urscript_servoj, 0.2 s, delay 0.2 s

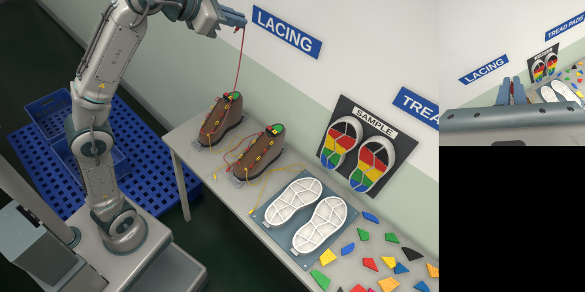R joints 6 1 -23 38 0 80 13, 441 -200 654, 77 -42 -49, -56 -81 -19, 6. Torso joints 357. Camera -97 -545 1034, 49 36 -79, 59 -80 0
servoj([0.0979, 0.0232, -0.3983, 0.6551, 0.0038, 1.4045, 0.2317])
rq_move(242)
set_torso([0.357])

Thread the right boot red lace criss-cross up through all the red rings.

servoj([0.0690, -0.0991, -0.3480, 1.1096, -0.0950, 1.1413, 0.5327])
rq_move(254)
